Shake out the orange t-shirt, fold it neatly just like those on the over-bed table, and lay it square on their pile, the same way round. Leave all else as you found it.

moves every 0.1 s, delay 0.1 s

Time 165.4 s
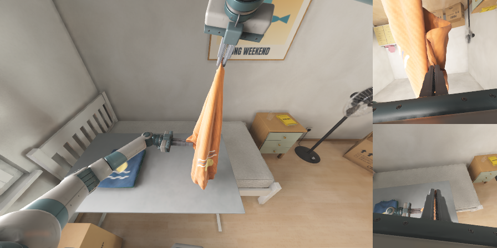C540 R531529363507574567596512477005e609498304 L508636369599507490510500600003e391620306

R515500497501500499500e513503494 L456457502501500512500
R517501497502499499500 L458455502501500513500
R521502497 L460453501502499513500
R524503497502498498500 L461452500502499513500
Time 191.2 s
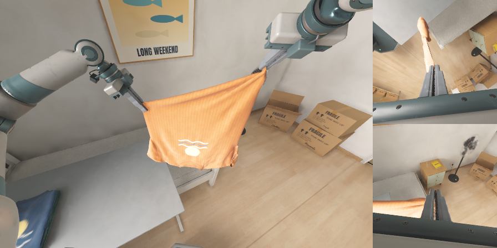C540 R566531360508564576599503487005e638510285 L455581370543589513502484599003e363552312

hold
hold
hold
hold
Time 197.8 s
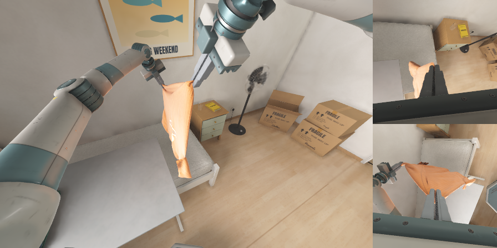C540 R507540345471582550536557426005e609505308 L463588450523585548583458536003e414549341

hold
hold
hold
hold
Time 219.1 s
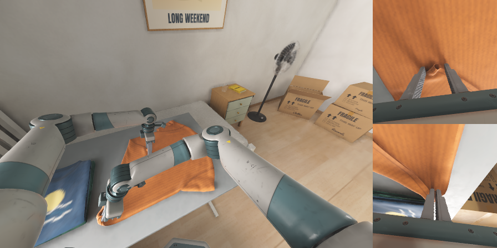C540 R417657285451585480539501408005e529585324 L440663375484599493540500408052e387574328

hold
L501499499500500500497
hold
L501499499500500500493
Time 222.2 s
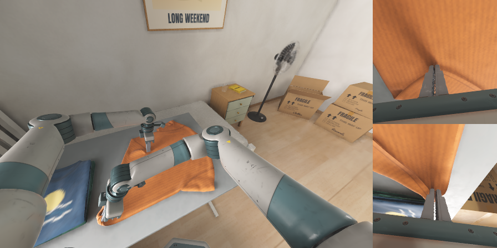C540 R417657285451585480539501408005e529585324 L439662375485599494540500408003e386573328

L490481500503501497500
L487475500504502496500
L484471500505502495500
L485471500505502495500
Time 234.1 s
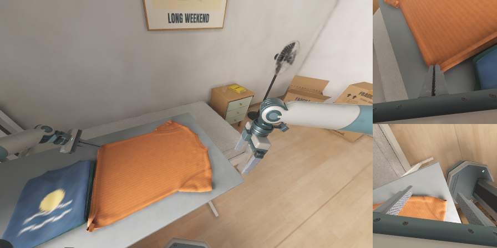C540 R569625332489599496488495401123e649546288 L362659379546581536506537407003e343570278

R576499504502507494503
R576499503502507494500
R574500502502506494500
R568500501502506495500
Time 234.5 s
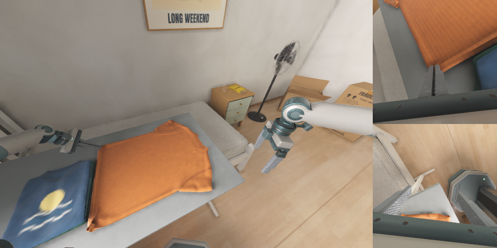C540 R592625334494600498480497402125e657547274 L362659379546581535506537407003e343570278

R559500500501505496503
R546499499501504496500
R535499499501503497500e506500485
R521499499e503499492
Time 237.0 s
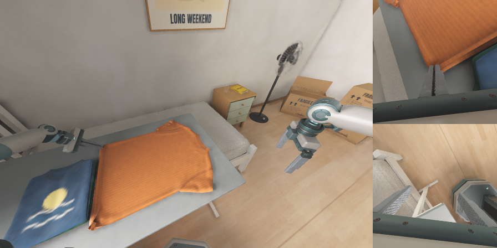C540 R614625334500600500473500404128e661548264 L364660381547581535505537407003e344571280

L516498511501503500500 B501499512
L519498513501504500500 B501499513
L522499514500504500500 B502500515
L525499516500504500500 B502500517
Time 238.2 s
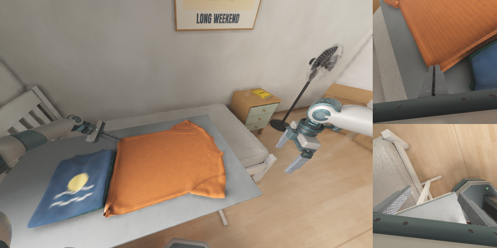C540 R614625334500600500473500404128e661548264 L389660397552581528492537408003e355576298

L541498520500506500500 B503499525
L542499519500507500500 B503500525
L541499518501507500500 B503500526
L542499518501507500500 B503500526
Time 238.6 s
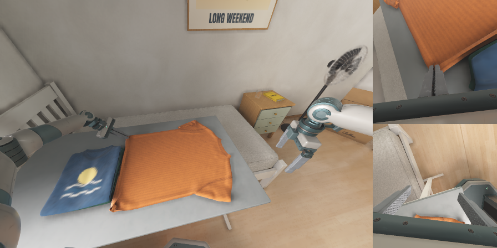C540 R614625334500600500473500404128e661548264 L402659403554581524485537408003e361578306

L542499517501506500500 B503499526
L543498517500506501500e528502527 B503499526
L543498516500506501500e529502528 B503499526
L543498515500507500500e531502527 B502499525
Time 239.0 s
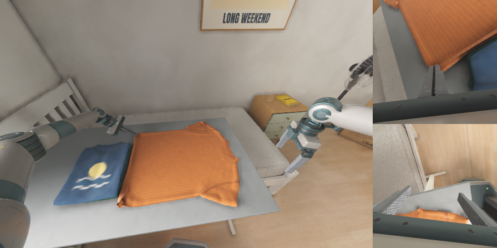C540 R614625334500600500473500404128e661548262 L416659409555581519478537410003e370579315

L542499513500507500500 B502499524
L541498512501506500500 B502500524
L540499511501506500500 B503500523
L538500510500506500500 B503500522
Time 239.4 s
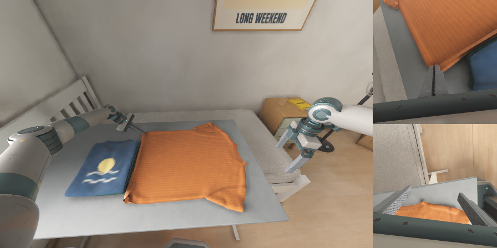C540 R614625334500600500473500404128e661548264 L428659413556581516472537411003e377581321

L538499509500506500500 B503499521
L536499508500505500500 B502499520
L534498507501505500500 B502499519
L531498506501504500500e525499516 B502500518
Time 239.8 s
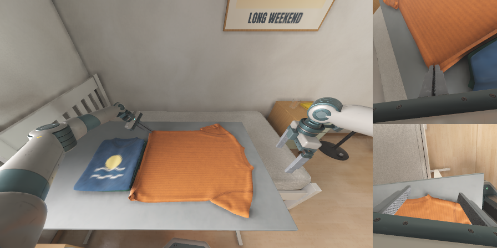C540 R614625334500600500473500404128e661548264 L439659416557581513467537413003e385582326

L529499505500504500500e526499515 B502500517
L526499504500504500500 B501500515
L524499504 B501499513
L521498502500503500500 B501499511
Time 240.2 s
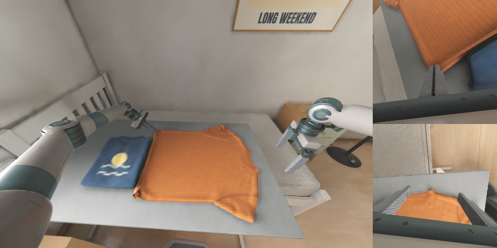C540 R614625334500600500473500404128e661548264 L448659418558581510463537415003e392582330

L518499502 B501500510
L515499501500502500500 B501500508
L512499501500502500500 B501500506
L509499500 B501500504
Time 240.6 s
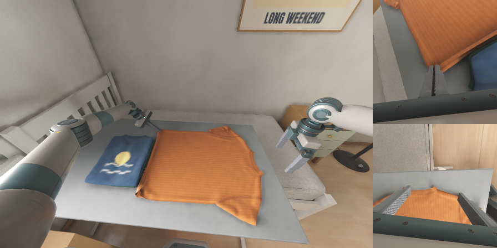C540 R614625334500600500473500404128e661548264 L453659418558581509461537415003e396582332

B500500503
L503499499
L501499499
hold
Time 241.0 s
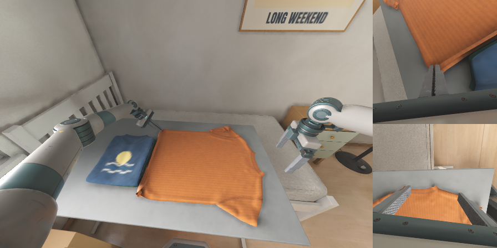C540 R614625334500600500473500404128e661548264 L455659419558581508461537416003e397582333

hold
hold
hold
R495502502500499500500
R490505506
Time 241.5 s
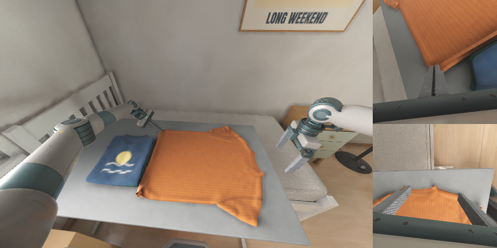C540 R613625334500600500474500404128e661548264 L455659419558581508461537416003e397582333

R484511512500497500500
R478517518500497500500
R472525522500495500500
R468532525501495500500
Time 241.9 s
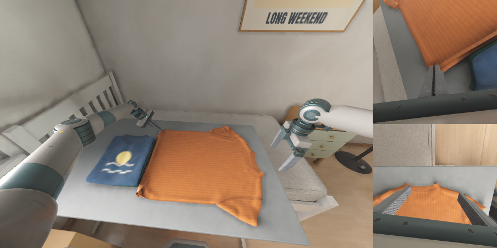C540 R608630339500600499477499403128e658549271 L455659419558581508461537416003e397582333

R467539526501494500500
R469543524501494500500e476516542
R473548522501494500500
R476550518501494500500
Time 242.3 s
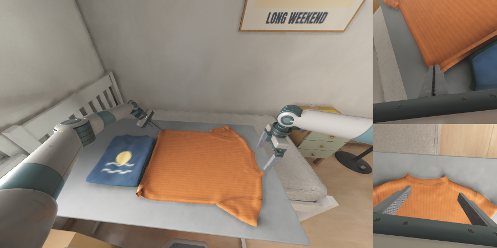C540 R597645348500600499484499401128e651553284 L455659419558581508461537416003e397582332

R482549514501494500500
R487544510
R492535506501497500500
R495526503501498500500
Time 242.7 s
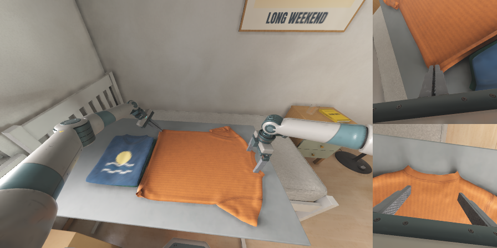C540 R593658351500600500488500401128e646561291 L455659419558581508461537416003e397582332

R497516501
hold
hold
hold
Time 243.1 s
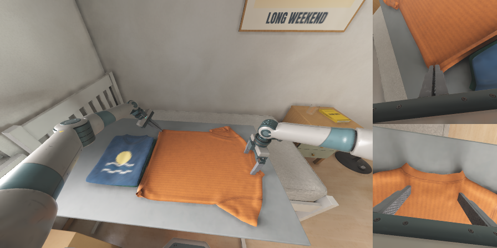C540 R593662351500600500489500401128e645563292 L455659419558581508461537416003e397582332

R500499499
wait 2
R500501499
R500502499
R500504499
R500504499
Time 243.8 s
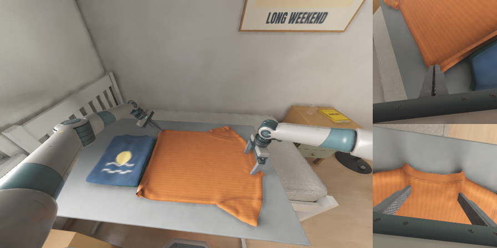C540 R593663351500600500489500401128e645563292 L455659419558581508461537416003e397582332

R500505499
R499505499
R499505499e496501505
R499505499
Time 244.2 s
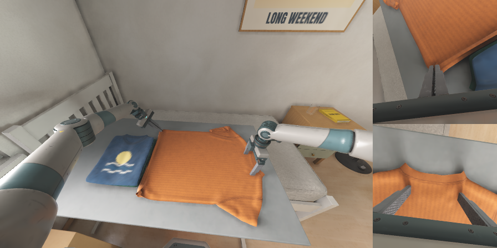C540 R593664351500600500489500401128e645564292 L455659419558581508461537416003e397582332

R500499499
hold
hold
hold
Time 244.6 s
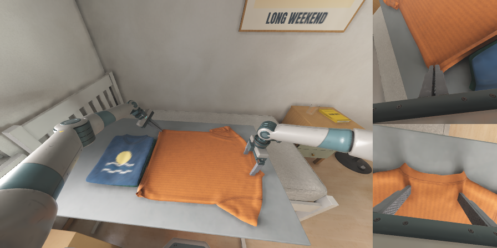C540 R593664351500600500489500401128e645563292 L455659419558581508461537416003e397582332

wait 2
R500500499 L501499498
R500501499 L503499498
R501501499 L504499498
R504501499 L506499498
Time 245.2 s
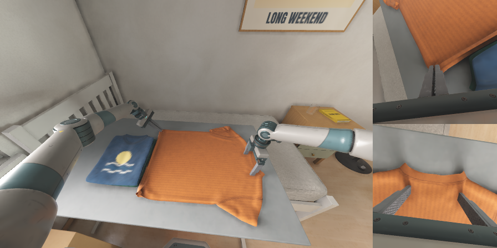C540 R593664351500600500489500401128e645563292 L455659419558581508461537416003e397582332

R507501499 L508499498
R510501498 L510499498
R512501498 L512499497
R514501498500500500500 L513498497
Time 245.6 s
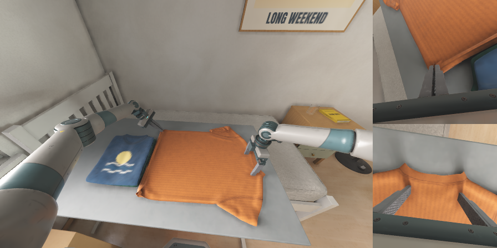C540 R595664351500600500489500401128e646563291 L458659418558581508461537416003e398582333

R514501498 L513498497
R514501497 L512498498
R514501497 L512499498
R514501497 L512499498
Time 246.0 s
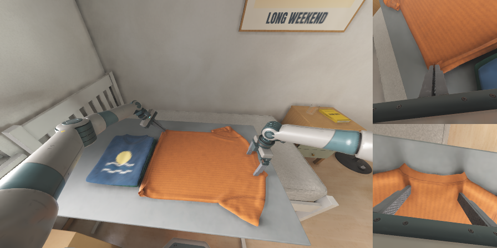C540 R598664351500600500489500401128e648563289 L461659418558581508461537416003e399582333

R514501498 L512499498
R514501498 L513499498
R514501498 L513499497
R513501497 L513499497
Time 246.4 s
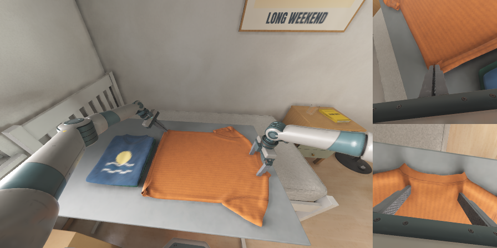C540 R602664351500600500489500401128e649563287 L465659418558581508461537416003e400583334

R511501497 L511499497
R509501497 L508499498
R507501498
L502499499
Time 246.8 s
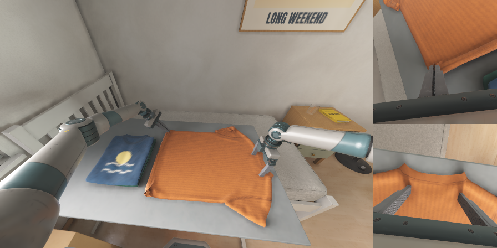C540 R606664350500600500489500401128e650563285 L469659417558581508461537416003e401583334

hold
hold
hold
L500499499500500501510
L499500499500500501507
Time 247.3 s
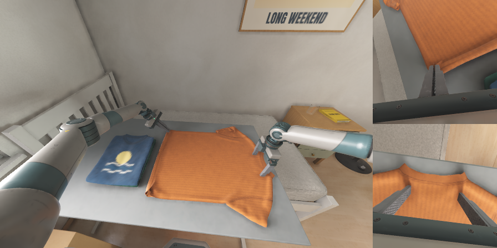C540 R606664350500600500489500401128e650563285 L469659417558581508461537416003e401583334

L499501500501501502500
L499502500501501502504
L499501500501501503500
L498501500501500503500
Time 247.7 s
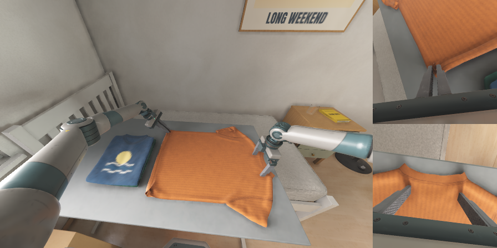C540 R606664350500600500489500401128e650563285 L469660417557582508459536416016e402583334

L494502503501499507500e507491504
L488504506502498512500e509486507
L483504508503497516500
L480504509503496517503
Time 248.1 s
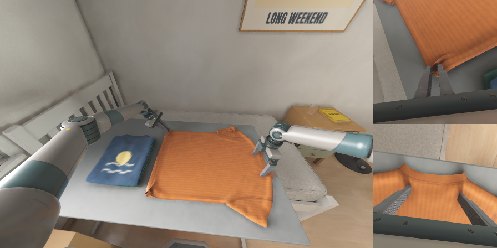C540 R606664350500600500489500401128e650563285 L467661419550586510457534416016e403579336

L478502510504495518500
L477502511503494518500
L477500512503493518500
L477499512503493516507
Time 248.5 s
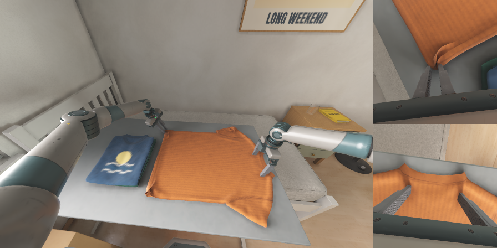C540 R606664350500600500489500401128e650563285 L459663423530594516456528415019e405574338

L482490507502494513500
L489481500500495510524
L496470489497493509500e503472505
L501465479494490508531e502467504
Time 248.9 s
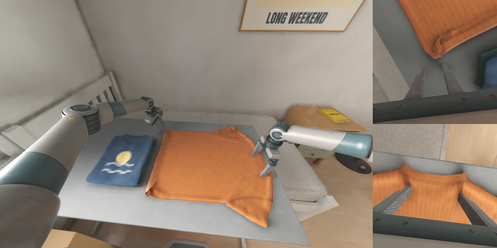C540 R606664350500600500489500401128e650563285 L455660424518597518458524413050e406568339

L507470464491488508500
L514479453490487508526
L519489444489487507500
L522494441490488506517
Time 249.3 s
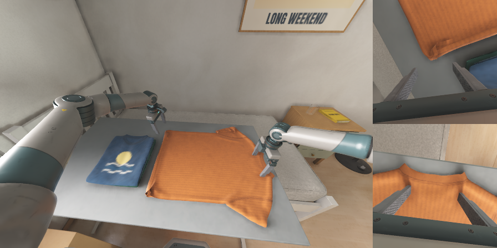C540 R606665350500600500489500401128e650564285 L458652412506599511469512406105e404559339

L524496440491489504500e502487502
L525497440492490503505
L526498441493491503500
L526501441495492502500
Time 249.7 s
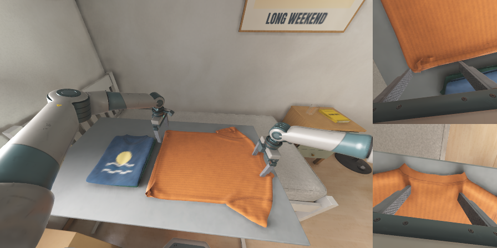C540 R606665350500600500489500401128e650563285 L464650396502600504479504402128e404554339

L526508443496493501500
L524516446498493500500e503505502
L520520455
L515520466499496500500
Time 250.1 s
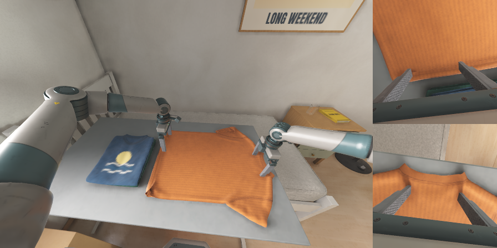C540 R606664350500600500489500401128e650563285 L472653379500600501487501401128e404554339

L510513478
hold
L502502495
hold
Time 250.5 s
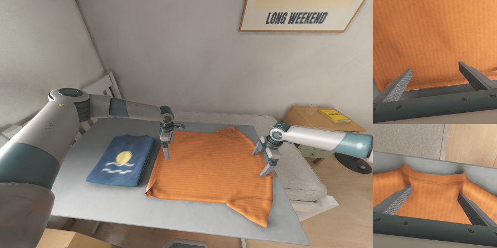C540 R606664350500600500489500401128e650563285 L475657372500600500490500401128e404556339

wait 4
L499500500
L498500500
hold
hold
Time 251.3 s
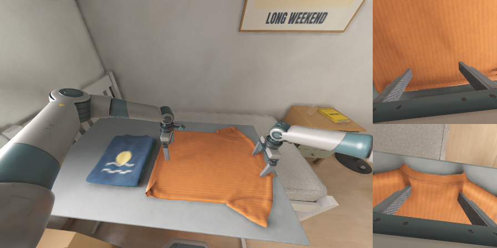C540 R606664350500600500489500401128e650563285 L475657372500600500490500401128e404556339

hold
hold
L499499490
L498499479
L497499464
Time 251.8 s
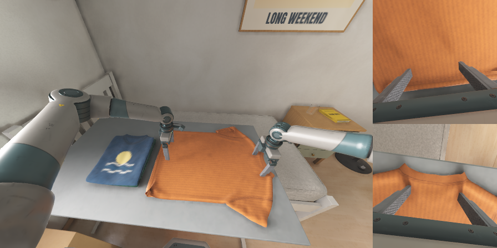C540 R606664350500600500489500401128e650563285 L475657370500600500490500401128e403556339

L496499453e487497495
L496500445e485496494
L495500441
L494501439
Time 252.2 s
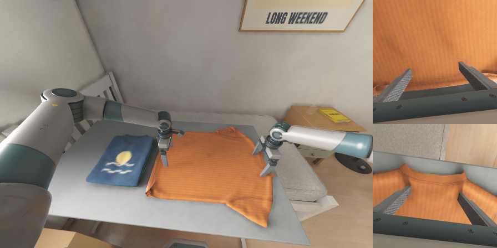C540 R606664350500600500489500401128e650563285 L474657357500600501490501401128e399555337

L493502439
L492505441
L491509445e489510495
L488515461e490512495
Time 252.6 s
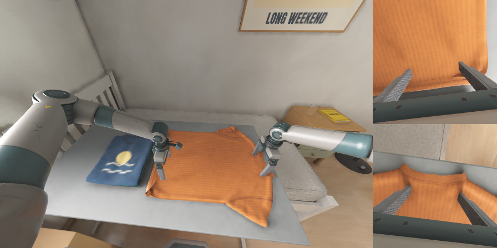C540 R606664350500600500489500401128e650563285 L472658339500600501490501401128e394557335

L485518478e488512494
L482515492e487508493
L480509498
L478503501
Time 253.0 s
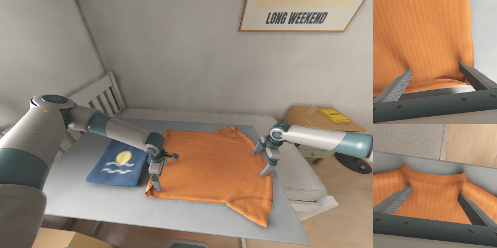C540 R606664350500600500489500401128e650563285 L467663332500600500490500401128e390559333

L477500502
L477499502
L477500502
L477500501
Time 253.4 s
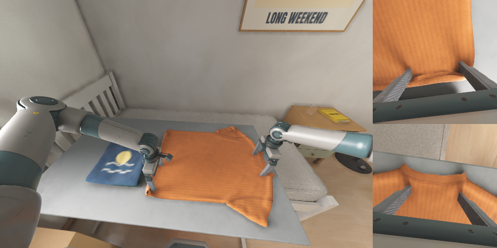C540 R606664350500600500489500401128e650563285 L461663333500600500490500401128e384558329

L477500501
L476499501
L477499502
L477499502
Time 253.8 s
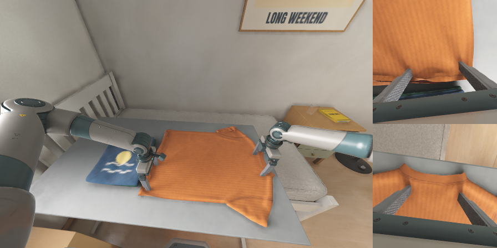C540 R606664350500600500489500401128e650563285 L453663333500600500490500401128e377558325

L478500502
L484500501
L491498500
L497490499e498491499
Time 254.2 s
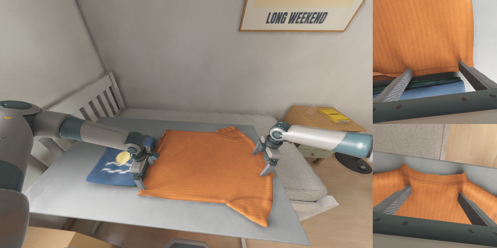C540 R606664351500600500489500401128e650563285 L447663334500600500490500401128e373557321

L502480499
L511469498
L521462497
L527465497
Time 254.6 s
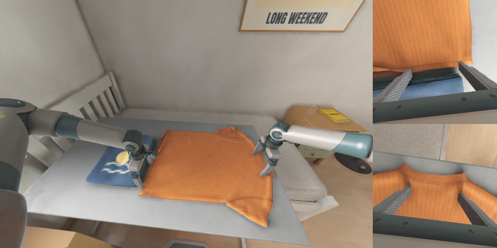C540 R606664351500600500489500401128e650563285 L449656334500600500490500401128e374553322

L528474496
L520486497
hold
L504497499
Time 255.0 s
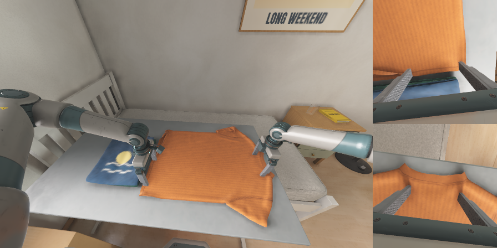C540 R606664350500600500489500401128e650563285 L456650333500600500490500401128e379550326

hold
hold
hold
L504499508
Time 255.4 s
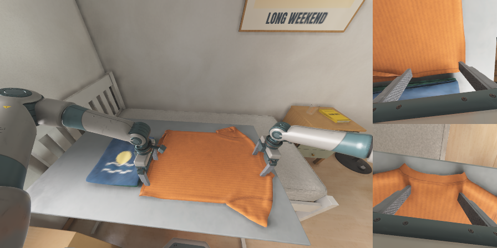C540 R606664350500600500489500401128e650563285 L457650333500600500490500401128e379550326

L509500519
L517500534e523497515
L523500547e530497519
L526500555e535499521
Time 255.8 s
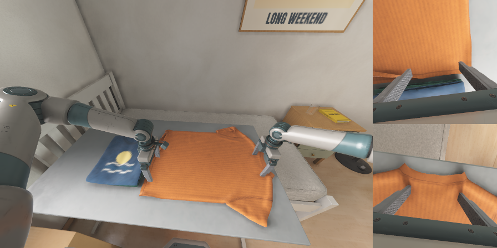C540 R606664351500600500489500401128e650563285 L461650341500600500490499401128e384549329

L527500559e534501520
L526501560e535503519
L524501561e538506519
L523502562e536509517
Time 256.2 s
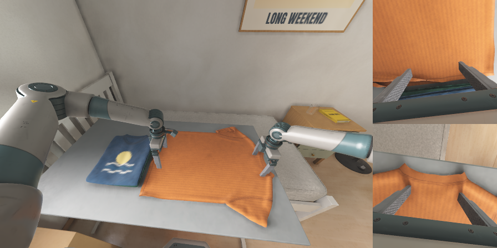C540 R606664350500600500489500401128e650563285 L469650360500600499490499401128e395549335

L521503563e537511516
L518505563e540513516
L516508562e539515514
L513518558e539523512
